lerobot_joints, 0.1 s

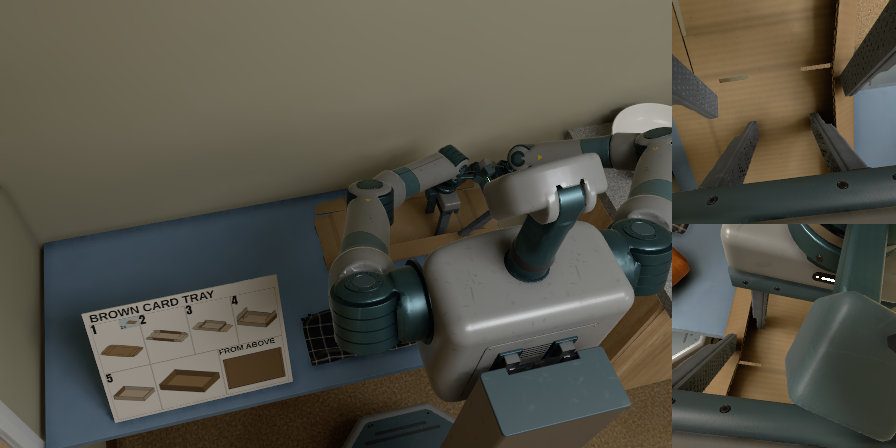R joints 68 45 -109 85 -68 31 -73, 588 -206 51, 7 55 -83, 100 1 9, 128. L joints 59 -12 -93 46 65 -72 -26, 592 -153 15, 0 0 -100, -100 -1 0, 71. Torso joints 889. Base. Camera -386 438 1550, 55 -17 -82, -24 -97 4
{"right_j1.pos": 67.6, "right_j2.pos": 45.4, "right_j3.pos": -109.4, "right_j4.pos": 85.0, "right_j5.pos": -67.8, "right_j6.pos": 31.5, "right_j7.pos": -73.2, "right_grip.pos": 100, "left_j1.pos": 58.9, "left_j2.pos": -12.2, "left_j3.pos": -93.1, "left_j4.pos": 46.1, "left_j5.pos": 64.6, "left_j6.pos": -72.1, "left_j7.pos": -26.3, "left_grip.pos": 56, "t1.pos": 889.3, "forward.pos": 0.0, "left.pos": 0.0, "turn_left.pos": 0.0}

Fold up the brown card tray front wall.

{"right_j1.pos": 69.9, "right_j2.pos": 46.8, "right_j3.pos": -112.4, "right_j4.pos": 88.9, "right_j5.pos": -69.9, "right_j6.pos": 28.6, "right_j7.pos": -70.2, "right_grip.pos": 100, "left_j1.pos": 58.0, "left_j2.pos": -12.6, "left_j3.pos": -93.4, "left_j4.pos": 44.5, "left_j5.pos": 64.4, "left_j6.pos": -71.0, "left_j7.pos": -27.2, "left_grip.pos": 56, "t1.pos": 887.8, "forward.pos": -0.1, "left.pos": 0.0, "turn_left.pos": 0.0}
